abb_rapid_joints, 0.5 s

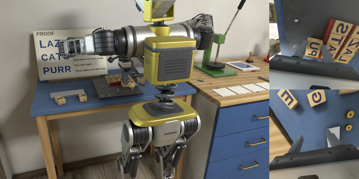R joints 100 41 -111 96 -83 76 -122, 468 -190 77, 0 0 -100, 8 100 0, 74. L joints 74 32 -88 128 76 -93 5, 294 74 51, 0 0 -100, 100 -1 0, 49. Torso joints 425. Base. Camera -779 378 490, 87 -29 -41, -32 -95 1
T_ROB_R: MoveAbsJ [100.4,40.7,-110.5,96.1,-83.3,75.6,-122.4], vmax, fine, tool0;
T_ROB_R: g_MoveTo 73.8;
T_ROB_L: MoveAbsJ [74.3,32.1,-88.0,128.2,75.8,-92.9,5.1], vmax, fine, tool0;
T_ROB_L: g_MoveTo 48.8;
Set_torso [425.5];
Set_base [0.0,0.0,0.0];

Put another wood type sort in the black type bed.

T_ROB_L: MoveAbsJ [73.5,31.7,-88.7,127.2,74.6,-92.2,4.7], vmax, fine, tool0;
T_ROB_L: g_MoveTo 39.0;
Set_base [-0.1,0.0,0.0];
